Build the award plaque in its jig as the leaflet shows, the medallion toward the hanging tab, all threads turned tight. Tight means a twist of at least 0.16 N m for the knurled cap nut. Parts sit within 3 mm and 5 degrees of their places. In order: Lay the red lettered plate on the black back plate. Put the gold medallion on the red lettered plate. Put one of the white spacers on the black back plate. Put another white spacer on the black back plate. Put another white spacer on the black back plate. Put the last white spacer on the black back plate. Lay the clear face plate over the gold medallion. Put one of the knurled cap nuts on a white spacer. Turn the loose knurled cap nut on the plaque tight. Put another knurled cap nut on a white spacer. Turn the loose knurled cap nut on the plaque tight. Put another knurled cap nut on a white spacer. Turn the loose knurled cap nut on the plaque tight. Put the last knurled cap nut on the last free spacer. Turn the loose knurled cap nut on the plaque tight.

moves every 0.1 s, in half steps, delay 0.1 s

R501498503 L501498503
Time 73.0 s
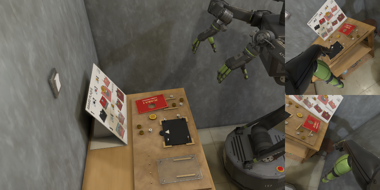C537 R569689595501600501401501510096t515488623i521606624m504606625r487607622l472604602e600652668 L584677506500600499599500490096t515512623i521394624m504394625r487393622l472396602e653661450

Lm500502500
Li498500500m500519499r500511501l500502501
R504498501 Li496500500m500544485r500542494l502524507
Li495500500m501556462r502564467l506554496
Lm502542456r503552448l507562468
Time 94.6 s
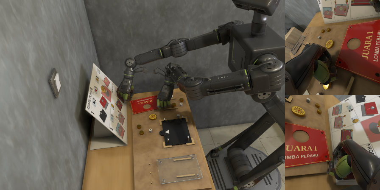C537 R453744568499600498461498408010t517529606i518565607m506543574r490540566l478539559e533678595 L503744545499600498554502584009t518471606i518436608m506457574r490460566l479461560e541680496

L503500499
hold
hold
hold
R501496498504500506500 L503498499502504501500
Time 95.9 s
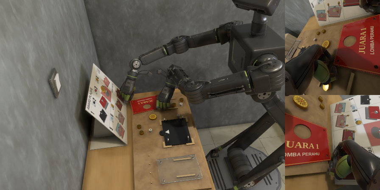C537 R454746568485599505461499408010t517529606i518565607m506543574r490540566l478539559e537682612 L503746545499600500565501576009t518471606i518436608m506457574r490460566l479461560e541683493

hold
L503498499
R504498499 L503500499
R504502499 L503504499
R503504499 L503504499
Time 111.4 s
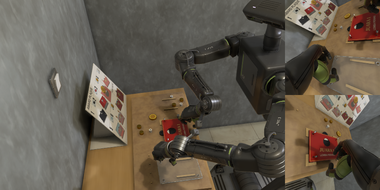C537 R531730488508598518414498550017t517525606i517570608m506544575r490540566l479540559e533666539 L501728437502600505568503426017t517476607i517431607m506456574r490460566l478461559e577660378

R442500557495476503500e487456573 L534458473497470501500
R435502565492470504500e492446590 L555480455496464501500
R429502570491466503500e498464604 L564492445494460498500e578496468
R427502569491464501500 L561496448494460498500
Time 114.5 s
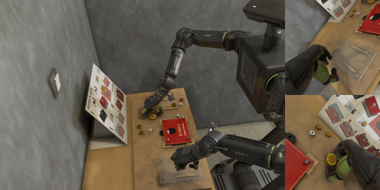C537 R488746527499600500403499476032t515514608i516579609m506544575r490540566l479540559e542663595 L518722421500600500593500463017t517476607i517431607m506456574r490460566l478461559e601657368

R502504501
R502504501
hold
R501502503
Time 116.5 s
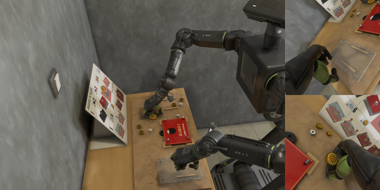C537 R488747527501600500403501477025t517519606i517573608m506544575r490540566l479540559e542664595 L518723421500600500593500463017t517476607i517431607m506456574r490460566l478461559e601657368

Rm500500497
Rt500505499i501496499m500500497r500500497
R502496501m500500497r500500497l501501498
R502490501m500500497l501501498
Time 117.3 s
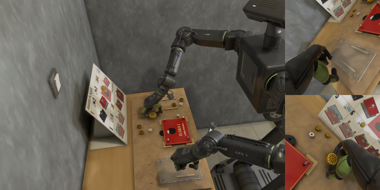C537 R488740527501600500403500477023t516520607i517573607m506544567r490540559l479541554e543659597 L518723421500600500593500463017t517476607i517431607m506456574r490460566l478461559e601657368

R536444455e488468477
R551468434
R559492422m500501498r499501499l500501499
R563500417
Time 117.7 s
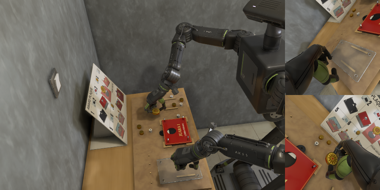C537 R496731515501600500403500477023t516520607i517573607m506544564r490541557l479541552e539656590 L519723421500600500593500463017t517476607i517431607m506456574r490460566l478461559e602658368

R558510424e472510436
R550530436r500502499
R538544449
R528548467
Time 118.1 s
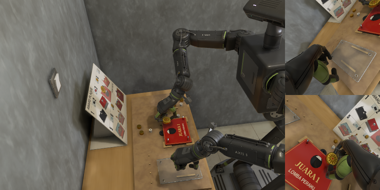C537 R508736500501600500403501477024t516520607i517573607m506545563r490542556l478542551e534661577 L518722421500600500593500463017t517476607i517431607m506456574r490460566l478461559e601657368

R517534480
R509516492
R504502501
hold
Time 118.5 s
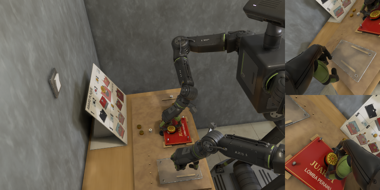C537 R511742496501600500403500477024t516520607i517573607m506545563r490543556l478542551e534665574 L518723421500600500593500463017t517476607i517431607m506456574r490460566l478461559e601657368

hold
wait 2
R501500503499502497500
R503504505497504495500
R503506505497502495500
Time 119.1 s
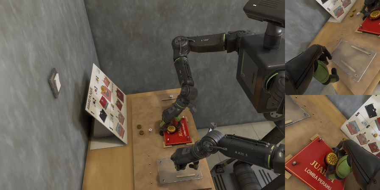C537 R511743496502600499403502478024t516520607i517573607m506545563r490543556l478542551e534665574 L518723421500600500593500463017t517476607i517431607m506456574r490460566l478461559e601657368

R501506503
R501504503
R502504501
R501504503
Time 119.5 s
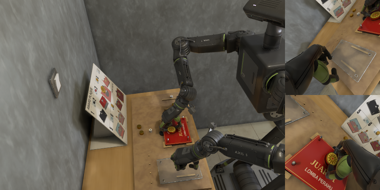C537 R511744496504600498403503478024t516520607i517573607m506545563r490543556l478542551e534666574 L518723421500600500593500463017t517476607i517431607m506456574r490460566l478461559e601657368

hold
R501500503
R502502501
hold
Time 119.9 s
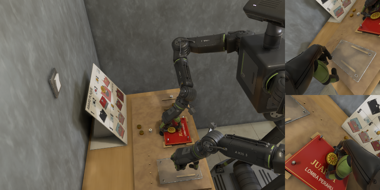C537 R511745496504600498403503478024t516520607i517573607m506545563r490543556l478542551e534667574 L518723421500600500593500463017t517476607i517431607m506456574r490460566l478461559e601657368

R501498503
hold
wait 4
Rt500504498i500496500
Rt500502499i500498500
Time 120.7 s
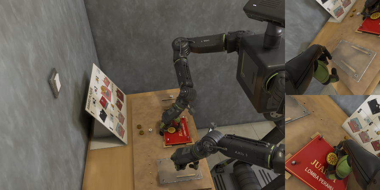C537 R511745496504600498403503478024t516520607i517573607m506545563r490543556l478542551e534667574 L518723421500600500593500463017t517476607i517431607m506456574r490460566l478461559e601657368

Rt500499500i500501500
Rt499497500i500502499
Rt499495501i500504500
Rt499494502i499506502m500499503r500498502l500499502
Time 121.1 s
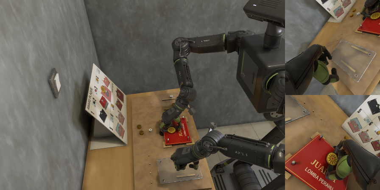C537 R511745496504600498403503478027t516517607i516575607m506545563r490543556l478542551e534667574 L518723421500600500593500463017t517476607i517431607m506456574r490460566l478461559e601657368

R504498501t500496501m500499507r500499504l501497503
Rt500498501i499505502m500498507r500498507l501498505
Rm500500506l500499503
R501500503t500501500m500500505r500500504l500500502
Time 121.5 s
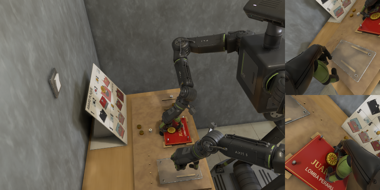C537 R511745496503600498403503478032t516513608i516579608m506543570r490541562l479539556e534667574 L519722421500600500593500463017t517476607i517431607m506456574r490460566l478461559e601657368

R501498503i499503502r500500502l500500502
R501492503i499503502r500500502
R501484503r500500502
R502482501r500500502l501500502
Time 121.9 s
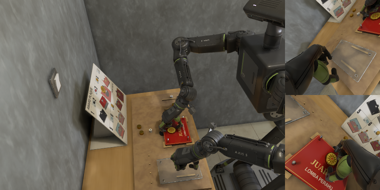C537 R511743496504600498403503478033t516514608i515582610m506543574r490541565l478539558e534666575 L518723421500600500593500463017t517476607i517431607m506456574r490460566l478461559e601657368

Ri500498499r500499501
Rr500499501
hold
R501498503t500501499i500498498
R501480503t502511498i502489498
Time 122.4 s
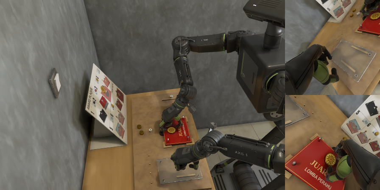C537 R511742496504600498403503478032t516514608i515580609m506543574r490540566l479539559e534665575 L518723421500600500593500463017t517476607i517431607m506456574r490460566l478461559e601657368

R503454505t500507499i501494499m500500499r500500499l500500499
R513450525501500503500t500503499m500500501r500501500l500500501
R526464557t500501500i500496500r500501500e515470551
R533480580501500503500m500500501r500500501l500500501e525478571
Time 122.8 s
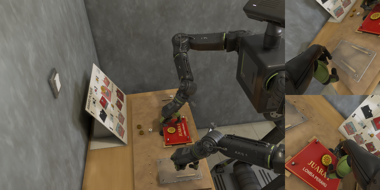C537 R513734500503600499402502478022t516521607i517573608m506543574r490540566l479539559e536660582 L518723421500600500593500463017t517476607i517431607m506456574r490460566l478461559e601657368

R536492590501500503500t501502500e535490581
R535510585t500503499e539504574
R530532571502500501500t500508498i501492497m500500498r500500498l500500498e533516559
R523542554t500502500i500500499m500501500r500500499l500500499e526522538
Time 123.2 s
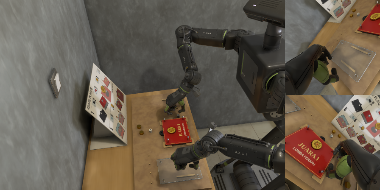C537 R520735518501600499402501478017t517524606i517568608m506543574r490540567l479539560e543660598 L519722421500600500593500463017t517476607i517431607m506456574r490460566l478461559e601657368

R516542535501500503500t501503499i501496498m500500499r500500499
R508528520t500498501i499504502m500500501r500500501
R506514508
R501500503t500498501i499503501
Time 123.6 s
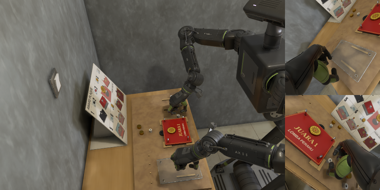C537 R522742524500600500402500478013t517527606i517566607m506543574r490540566l478539559e546664601 L518723421500600500593500463017t517476607i517431607m506456574r490460566l478461559e601657368

hold
hold
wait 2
R501504503
R503508503
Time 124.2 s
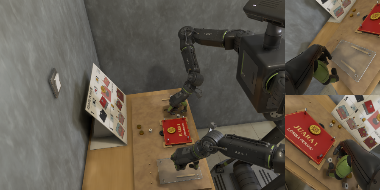C537 R522743524500600500402500478015t517526607i517568607m506543574r490540566l478539559e546664601 L518723421500600500593500463017t517476607i517431607m506456574r490460566l478461559e601657368

R503510503
R503510503
R502510501
R502510501
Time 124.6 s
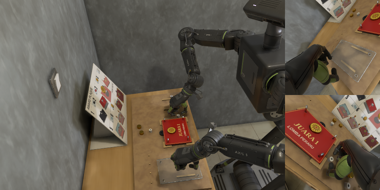C537 R523745525500600500402500478015t517526607i517568607m506543574r490540566l478539559e546666601 L518723421500600500593500463017t517476607i517431607m506456574r490460566l478461559e601657368

R501510503
R501508503
R501504503
R502504501
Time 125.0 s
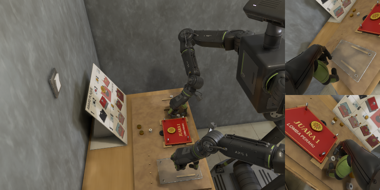C537 R523747525500600500402500478015t517526607i517568607m506543574r490540566l478539559e546667601 L518723421500600500593500463017t517476607i517431607m506456574r490460566l478461559e601657368

R502504501
R502504501
R501502503
R501498503
hold
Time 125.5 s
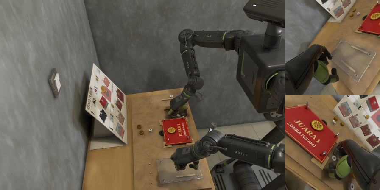C537 R523748525500600500402500478015t517525606i517568607m506543574r490540566l478539559e546668601 L518723421500600500593500463017t517476607i517431607m506456574r490460566l478461559e601657368

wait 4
R502496501t500506500i500494500
R502494501t500507500i500498500
R502494501t500503499i500497499m500500498r500500499l501500499
Rt501503498i501497498m500500497r500500497l501500497
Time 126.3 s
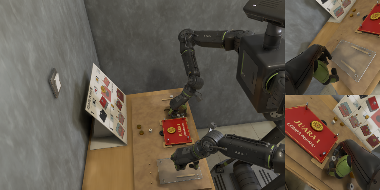C537 R523747525500600500402500478008t517531606i517565607m506543574r490540566l479539559e546668601 L518723421500600500593500463017t517476607i517431607m506456574r490460566l478461559e601657368

Rt500506500i500496500m500500501r499500500l500500501
Rt500503501m500500502r500500501
Ri500497502
Rt500497500i500499500
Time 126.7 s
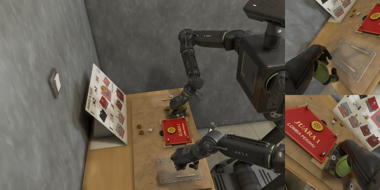C537 R523747525500600500402500478004t517534607i518562608m506543574r490540566l478539560e546668601 L518723421500600500593500463017t517476607i517431607m506456574r490460566l478461559e601657368

Rt500500498i500498498m500500498r500500498l501500498
Rt501502498i501497498m500500497r500500497
R504492501m500500497l501501497
R504484501500502500500t500503499i500496499m500500497r500500497l501500497
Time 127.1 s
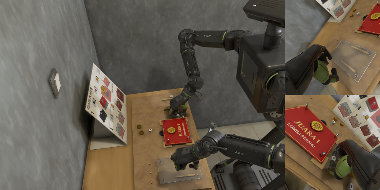C537 R523747525500600500402500478003t518533605i518560607m507543572r490540563l479539557e546667601 L518723421500600500593500463017t517476607i517431607m506456574r490460566l478461559e601657368

R501468503500508500500t500503499m500500497r500500497
R502454501500514500500t500504499m500500497r500500497l500500498
R505440497500520500500i501496499m500500497r500500497l500500498
R510436489500526500500m500500497l500500498e481474475
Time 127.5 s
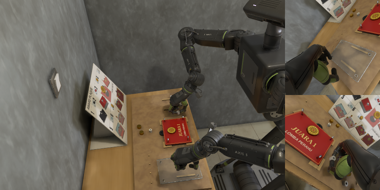C537 R523738524500600500401500488003t518534606i518560607m507543568r490540560l479539555e545664600 L518723421500600500593500463017t517476607i517431607m506456574r490460566l478461559e601657368

R520456471498530499500m500500497r500501497l500501498e467484447
R526486458500530500500
R525510462501526498500t500504499m500500497l500501498
R516520476500518500500m500501498r499501499
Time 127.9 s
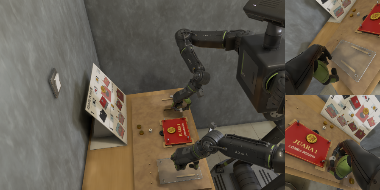C537 R527733517500600500400500509003t518534606i519560608m507543565r491541557l479540552e538664588 L518723421500600500593500463017t517476607i517431607m506456574r490460566l478461559e601657368

R509516490500508500500
R504504499500502500500
Ri500495498m500501499r500501499l500501499
hold
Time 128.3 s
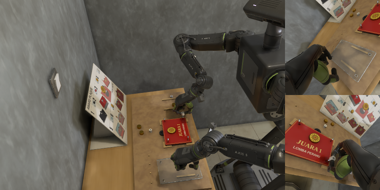C537 R528735515500600500401500513003t518534606i518560608m507545563r490542557l478541551e537667584 L518722421500600500593500463017t517476607i517431607m506456574r490460566l478461559e601657368

R502500501
R501502503
R501506503
R501506503
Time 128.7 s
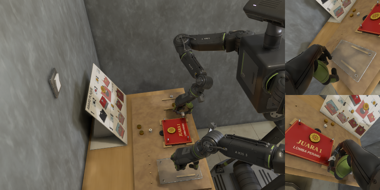C537 R528736515500600500401500513003t518534606i518560608m507545563r490542556l478542551e537667584 L518723421500600500593500463017t517476607i517431607m506456574r490460566l478461559e601657368

R501506503
R501506503
R501506503
R501506503
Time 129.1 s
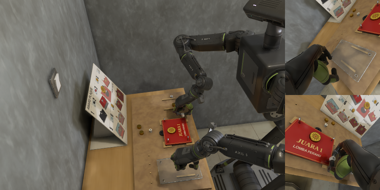C537 R528738515500600500401500513003t518534606i518560608m507545563r490542556l478542551e537668584 L518723421500600500593500463017t517476607i517431607m506456574r490460566l478461559e601657368

R501506503
R502508501
R502510501
R502510501
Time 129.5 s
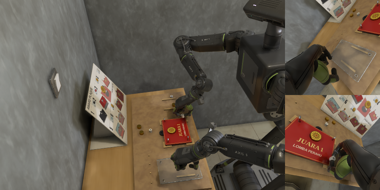C537 R528740515500600500401500513003t518534606i518560608m507545563r490542556l478542551e538670584 L518723421500600500593500463017t517476607i517431607m506456574r490460566l478461559e601657368

R501508503
R501498503
hold
hold
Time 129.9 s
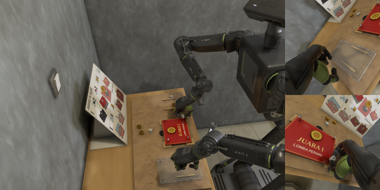C537 R528740515500600500401500513003t518534606i518559608m507545563r490542556l478542551e538670584 L518723421500600500593500463017t517476607i517431607m506456574r490460566l478461559e601657368

hold
hold
hold
hold
R503498503501502504500
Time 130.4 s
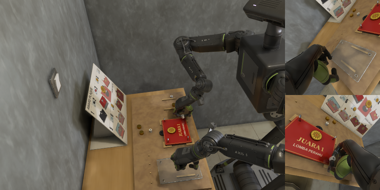C537 R528740515500600500401500513003t518534606i518559608m507545563r490542556l478542551e538670584 L518723421500600500593500463017t517476607i517431607m506456574r490460566l478461559e601657368

R504498501501502511500
R504500501501500511500
R502504501
R501508503
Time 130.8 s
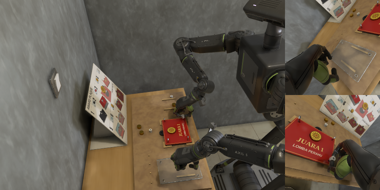C537 R528741515494600501401494514003t518534606i518559608m507545563r490542556l478542551e537672583 L518723421500600500593500463017t517476607i517431607m506456574r490460566l478461559e601657368

R501510503
R501510503
R502510501
R502510501
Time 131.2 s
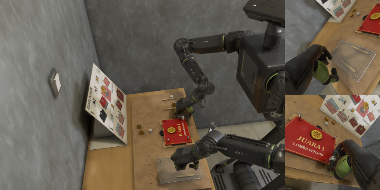C537 R528743515494600501401494514003t518534606i518559608m507545563r490542556l478542551e538673583 L518723421500600500593500463017t517476607i517431607m506456574r490460566l478461559e601657368

R501506503
R501504503
hold
R503502503
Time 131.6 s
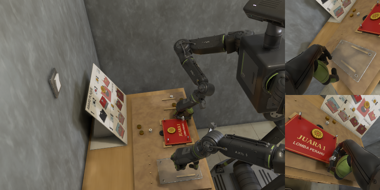C537 R528744515494600501401494514003t518534606i518559608m507545563r490542556l478542551e538674583 L519723421500600500593500463017t517476607i517431607m506456574r490460566l478461559e601657368

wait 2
R501502503t500502500i500498499
Rt500500501i500499500
Rt500498500i500502500
Rt500495501i499504500
Rt500492500i499509500m500499503r500499502l500499501
Rt499491500i499508500m500499506r500497503l501498505
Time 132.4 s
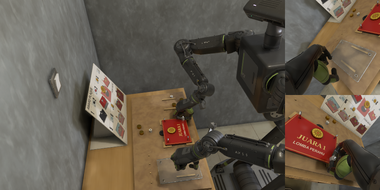C537 R528745516494600501401494514007t518531606i518562608m507545563r490542556l478542551e538674583 L518723421500600500593500463017t517476607i517431607m506456574r490460566l478461559e601657368

Rt499491501r500499506l500499504
Ri500501500m500500506r500499504l501498504
R502498501t500499500m500500506r500500503l500499504
R502496501t500503500r500500502l501499504
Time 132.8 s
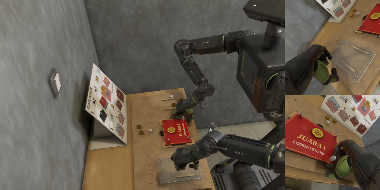C537 R528745516494600501401494514020t517522607i517569608m507544570r490540562l478539555e538674583 L518723421500600500593500463017t517476607i517431607m506456574r490460566l478461559e601657368

R502488501r500500502l500501503
R501478503m500500501r500500502l501500502
R499462502500506500500r500500502l500500501e494478498
R498446499500514500500r500500502e490472491
